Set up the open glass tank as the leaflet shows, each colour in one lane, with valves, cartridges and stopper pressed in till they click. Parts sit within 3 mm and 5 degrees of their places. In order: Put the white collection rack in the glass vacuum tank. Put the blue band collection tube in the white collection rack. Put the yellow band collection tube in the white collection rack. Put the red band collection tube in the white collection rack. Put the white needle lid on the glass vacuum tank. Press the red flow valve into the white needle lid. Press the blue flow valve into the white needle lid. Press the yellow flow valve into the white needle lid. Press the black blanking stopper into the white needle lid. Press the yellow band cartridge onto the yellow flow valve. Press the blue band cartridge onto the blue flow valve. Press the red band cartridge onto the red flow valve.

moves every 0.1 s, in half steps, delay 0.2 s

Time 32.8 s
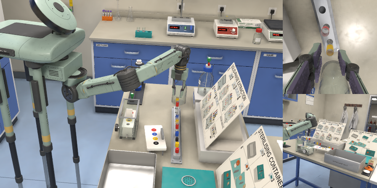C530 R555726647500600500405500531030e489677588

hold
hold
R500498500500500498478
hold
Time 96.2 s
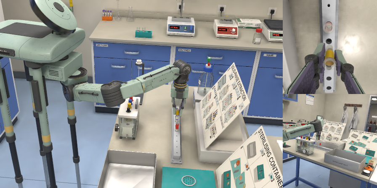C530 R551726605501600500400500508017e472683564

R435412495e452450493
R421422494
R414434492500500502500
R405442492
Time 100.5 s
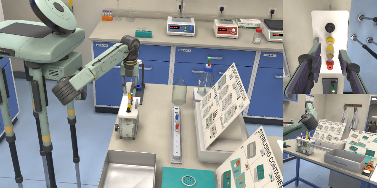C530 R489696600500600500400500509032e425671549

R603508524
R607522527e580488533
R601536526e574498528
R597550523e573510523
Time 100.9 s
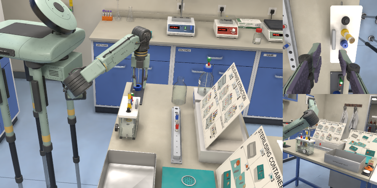C530 R504689604499600500400499509032e438665556

R591562522e567520520
R590568521e567526520
R587570523e567530522
R585570522e564532523
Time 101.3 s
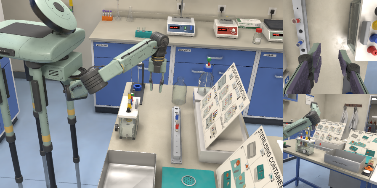C530 R524698609499600500400499509032e454666561

R585570522e564534525
R582572519e561536527
R568582516e551540520
R551586512e537542509
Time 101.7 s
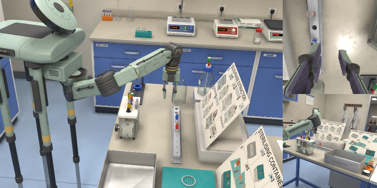C530 R542712613499600500400499509032e468672567

R527570506e519534498
R510550502e506522493
R502528500
hold
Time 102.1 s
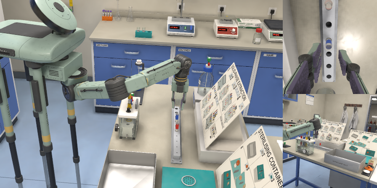C530 R553727616499600500400499509032e477680570

R500502500
hold
R500502500
R500514500
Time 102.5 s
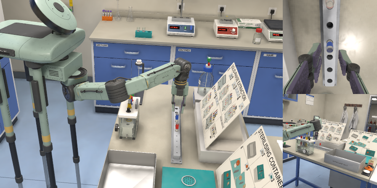C530 R553731616500600500400500509032e477682569

R500528500
R500542500
R500548500
R500544500
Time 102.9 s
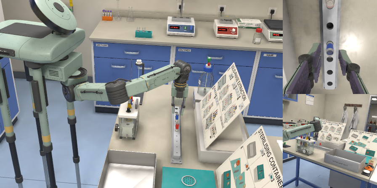C530 R553736616500600500400500509032e477684568

R500530500
R498516500
Re498496500
R500500500
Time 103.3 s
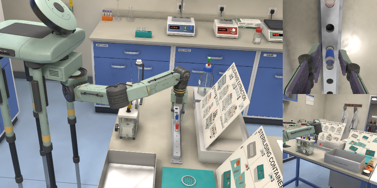C530 R553743616500600500400500509032e477687567

R502498500500498500477
hold
R500500500
hold
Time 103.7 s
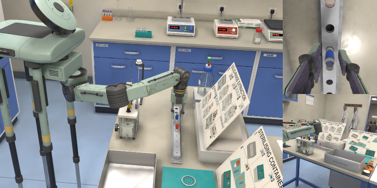C530 R553743616500600500400500508028e477687567

hold
hold
hold
hold
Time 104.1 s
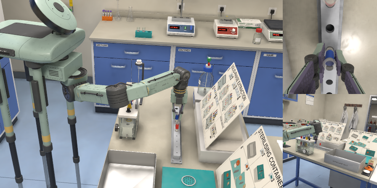C530 R553743616500600500400500508017e477687567

hold
hold
R500480500
R500456500
R498426501
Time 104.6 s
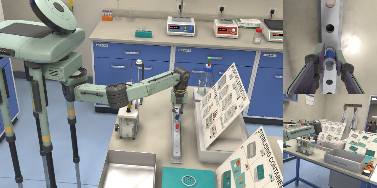C530 R553743616500600500400500508017e477687567

R492406500e490454514
R480396497e481448512
R468396497e474450506
R450404494e464454496
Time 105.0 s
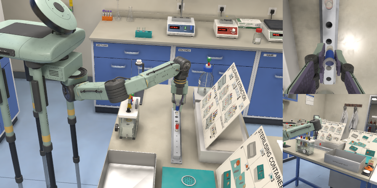C530 R551723616500600500400500508017e475678569

R436412493e454458487
R422424492e450476476
R414436492e454494469
R406442488
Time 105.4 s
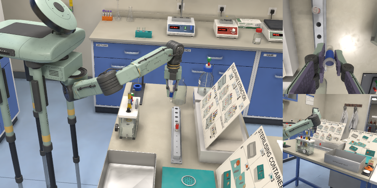C530 R540706615501600500400501508017e468671568

R400446489
R396456488
R394468489
R392482489
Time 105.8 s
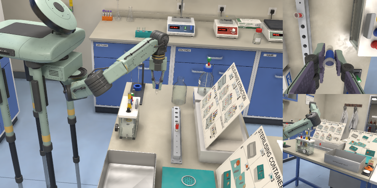C530 R521694612501600500400501508017e457668561

R392494489e417502468
R402514489e412502471
R416530490e424512474
R450540494
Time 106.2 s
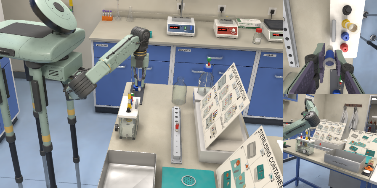C530 R499691610501600500400501508017e441668555

R482538498
R498526500
hold
hold
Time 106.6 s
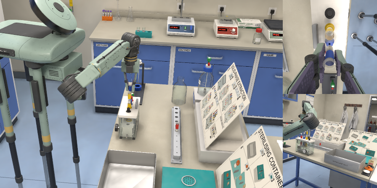C530 R490699609500600500400500508017e430671550

hold
R502510500
R502520500
R502522500
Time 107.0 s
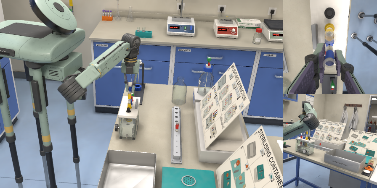C530 R490699609500600500400500508017e430671550

R500518500
R500516500
R500520500
R500524500502500500500
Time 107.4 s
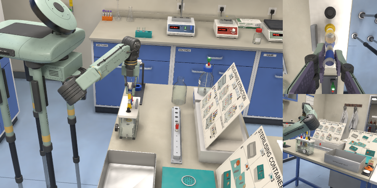C530 R490703609500600500400500508017e430673549

R500526500
R500520500
hold
hold
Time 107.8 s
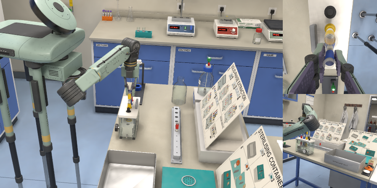C530 R490704609501600501400501508017e430674548

R500510498
R500502498500500502515
hold
R500500500
hold
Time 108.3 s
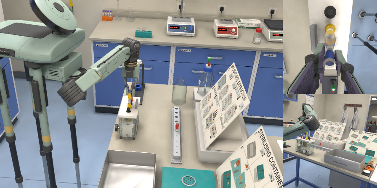C530 R490704609500600501400500508017e430674548

hold
hold
hold
hold
hold
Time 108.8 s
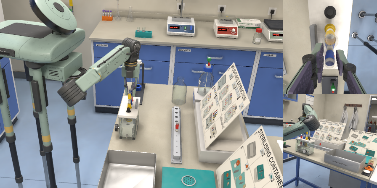C530 R490704609500600501400500508026e430674549

hold
R500482500
R500458500
R502430499
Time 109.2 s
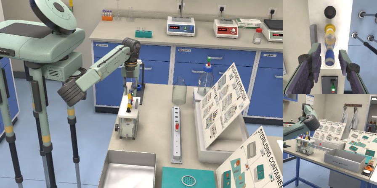C530 R490703609500600501400500508032e430673549

R511418496
R546440488
R583476480
R601508474
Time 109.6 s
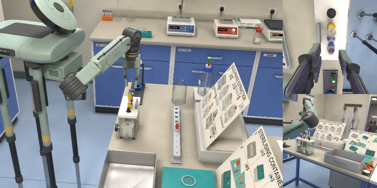C530 R492689609500600501400500508032e432668552

R603522475
R596538475e555512513
R592550476
R590562476
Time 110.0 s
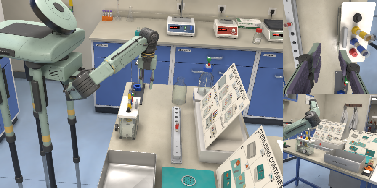C530 R512691604499600501400499508032e444668556

R588568478
R583570479
R581568480e547528511
R581570480
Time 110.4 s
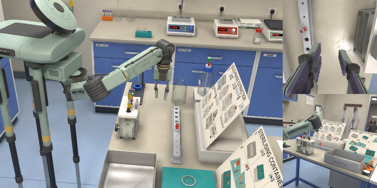C530 R532705598499600501400499508032e458675558

R579572480
R565582485
R545584490
R524570493
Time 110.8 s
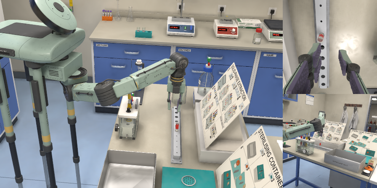C530 R547718595499600501400499508032e466680560

R509548496499500498500e498518491
R502526499
hold
hold
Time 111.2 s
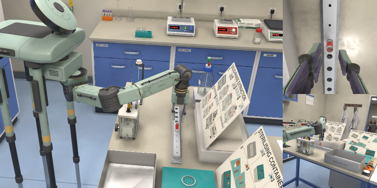C530 R551731594500600500400500508032e469687560

hold
R498512500
R498528500
R500544500
R500548500
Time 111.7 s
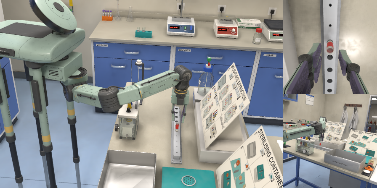C530 R551732594500600500400500508032e469688559

R500542502
R500530500e497510495
R500516500
hold
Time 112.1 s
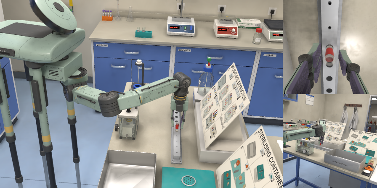C530 R551742594500600500400500508032e469693558

hold
R500500500500502500477
hold
R500500500500500500500
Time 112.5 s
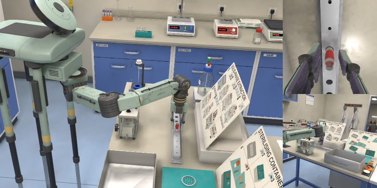C530 R551743594500600500400500509032e469693557

hold
hold
hold
hold
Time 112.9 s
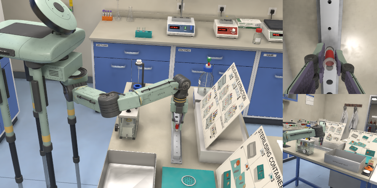C530 R551743594500600500400500509017e469693557

hold
hold
hold
R500478500
R500454500
